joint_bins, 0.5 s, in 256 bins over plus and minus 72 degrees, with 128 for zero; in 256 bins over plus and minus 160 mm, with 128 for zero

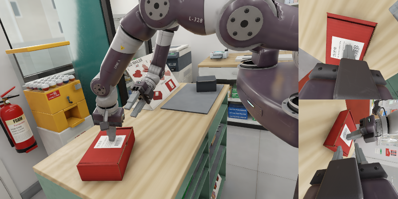R joints 7 42 30 87 -83 -57 -66, 543 -62 136, 39 79 -48, 21 43 88, 40. L joints -13 65 -6 78 16 31 -86, 598 35 79, 18 -19 -97, -98 -9 -17, 0. Torso joints 787. Base. Camera 304 557 432, 23 -90 -37, -97 -19 -14

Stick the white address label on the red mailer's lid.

128 128 128 128 128 128 128 109 127 123 130 134 129 125 127 0 128 128 128 128
